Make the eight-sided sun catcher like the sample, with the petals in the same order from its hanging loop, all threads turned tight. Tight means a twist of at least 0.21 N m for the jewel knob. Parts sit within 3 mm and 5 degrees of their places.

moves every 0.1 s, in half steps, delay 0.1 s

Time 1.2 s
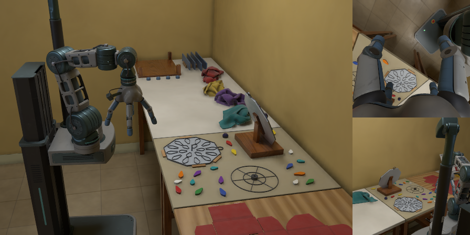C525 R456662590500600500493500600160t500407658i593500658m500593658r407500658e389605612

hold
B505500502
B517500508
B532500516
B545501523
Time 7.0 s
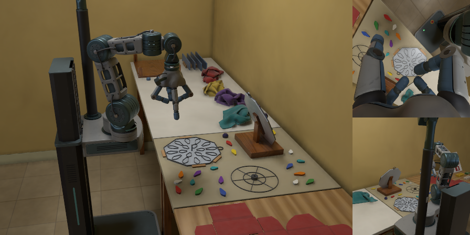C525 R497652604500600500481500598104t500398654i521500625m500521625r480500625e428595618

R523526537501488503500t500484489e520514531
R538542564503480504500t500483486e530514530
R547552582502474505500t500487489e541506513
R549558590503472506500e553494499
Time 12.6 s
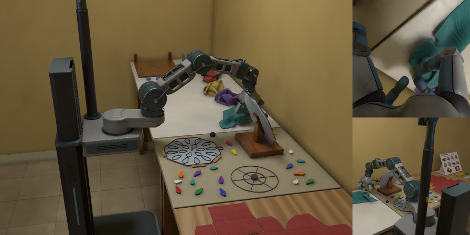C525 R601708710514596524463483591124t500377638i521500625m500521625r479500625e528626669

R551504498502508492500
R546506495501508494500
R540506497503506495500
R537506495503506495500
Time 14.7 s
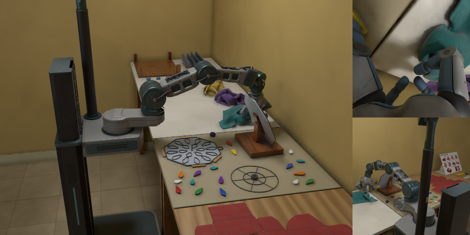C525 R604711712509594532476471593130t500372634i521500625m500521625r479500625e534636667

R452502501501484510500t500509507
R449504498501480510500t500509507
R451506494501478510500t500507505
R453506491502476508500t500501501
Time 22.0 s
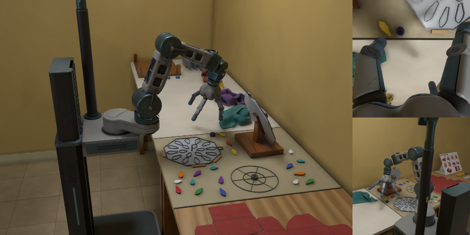C525 R540692682485597520419476553146t500418658i624500639m500583658r376500639e493598640

R538526480485514494500t500511500m500490500
R538526480484516491500t500511500m500490500
R539526478485516490500t500512500m500489500
R539528478485516490500t500511500m500490500
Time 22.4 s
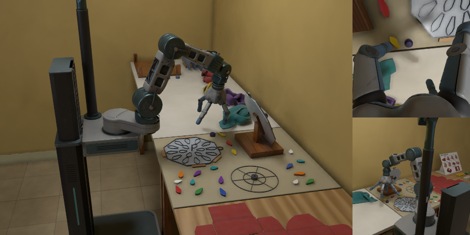C525 R547697678490599512424485563124t500430658i624500639m500573658r376500639e497600643

R538530480485516490500t500511500m500490500
R535532482487514491500t500512500m500489500
R531536485489512492500t500512500m500489500
R525542488492510494500t500512500m500489500
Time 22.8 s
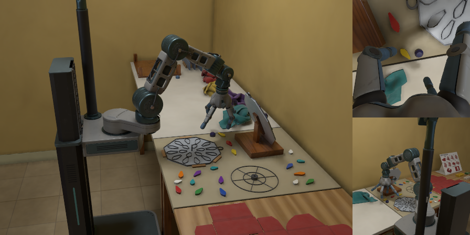C525 R555704674497600504430495571096t500445658i624500639m500560658r376500639e501602647

R515540492494506494500t500512500m500488500
R507522495t500512500m500488500
R501506498t500512500m500487500
Rt500506500m500487500
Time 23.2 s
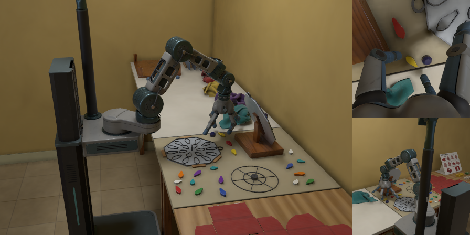C525 R558710672500600500433500574068t500460658i624500639m500546658r376500639e504604648

Rt500502499m500496499
Rt500510497i499500501m500486496r501500501
R500502500t500505500i500500499m500494500r500500499
R499516502500498500500
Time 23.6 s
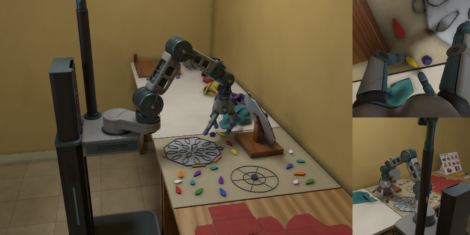C525 R558710672500600500433500574046t500469656i623500639m500534656r377500639e504604648

R496532503500494500500t500502501i501500499m500498501r499500499
R498530504t500504500m500496500
R499518502t500505500m500495500
R500506500t500499500m500495500
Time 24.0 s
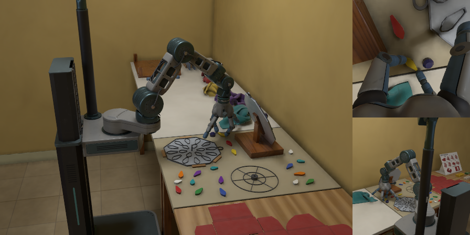C525 R558715673500600500431500572038t500473657i624500638m500529657r376500638e506606649

Rt500501500m500498499
Rt500504498i496500503m500493497r504500503
Ri493500506m500493497r507500506
hold
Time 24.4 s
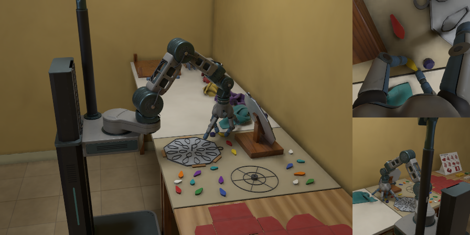C525 R558715673500600500431500572036t500474656i621500641m500528657r379500641e506606650

Ri493500505r507500505
Ri493500505r507500505
Ri493500505r507500505
hold
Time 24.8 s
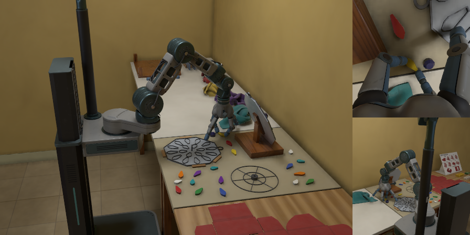C525 R558715673501600500431500572035t500474656i613500647m500528657r387500647e506606650

Ri495500503r505500503
Ri495500503r505500503
R498502499
hold
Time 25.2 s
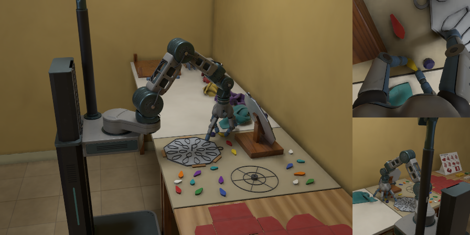C525 R558715673501600500431500572034t500475656i607500651m500527657r393500651e506605650

hold
R498502499
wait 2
R499500497
Rt500502500
R499498497t500503499i498500502m500495498r502500502
R498494499t500503499i495500503m500496498r505500503
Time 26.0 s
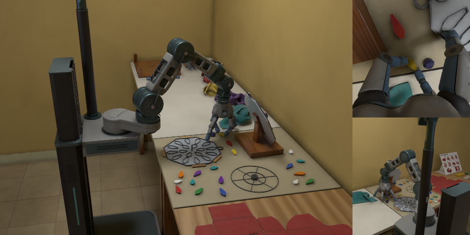C525 R558715673500600500431500572029t500476656i607500651m500524655r393500651e505605649

R497472494t500502499i494500503m500497499r506500503
R493450480498498499500t500500501i497500501m500500501r503500501
R477450442496498498500t500499501i503500498m500501501r497500498
R461462404495498497500i507500496r493500496
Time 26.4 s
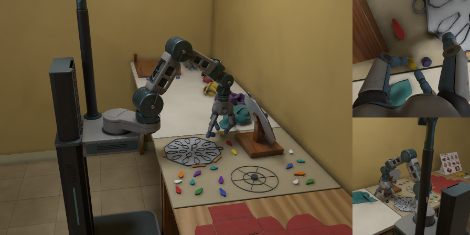C525 R555707667501600499430502572029t500476656i602500653m500524656r398500653e500601645

R452480379494498494500t500502500i507500496m500499500r493500496
R450492373494498494500t500503499i504500498m500497499r496500498
R450500373493498496500t500503501i517500487m500498501r483500487
R450502373491498495500t500503501i516500488r484500488
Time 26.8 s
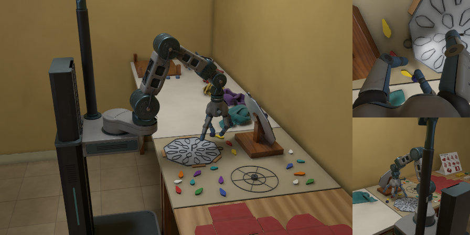C525 R547704645505600495429507570026t500478656i609500649m500523656r391500649e486596631

R450504373491498495500m500499502
R454506387493498496500t500505500m500497501
R472506433t500505500m500496500
R491504479498500499500t500505500m500495500
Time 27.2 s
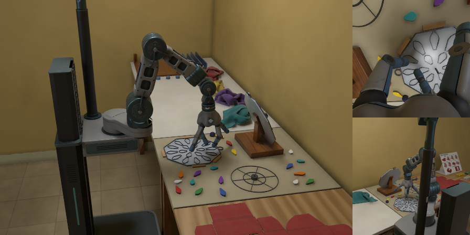C525 R537706620508599491429512569020t500482657i624500638m500521658r376500638e477595622

Rt500505500m500495500
Rt500505500m500495500
Rt500505500m500495500
R500500500t500505500m500495500
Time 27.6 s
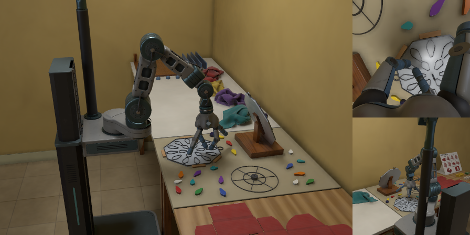C525 R537706620508599491429513569008t500488658i624500638m500515658r376500638e476595622

Rt500505500m500495500
R498496512502508501500t500487500m500510500
R495490538507526504500t500481500m500518500
R493490571511548508500t500481500
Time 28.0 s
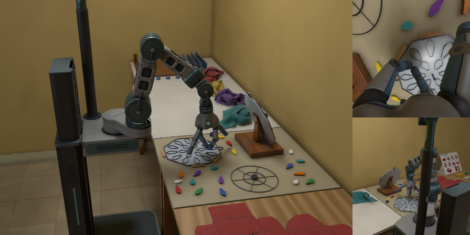C525 R536705623507599492434510575020t500481658i624500638m500520658r376500638e476594623

R491494602513570514500
R487498620513584518500
R485500628511588522500
R485502628507588524500
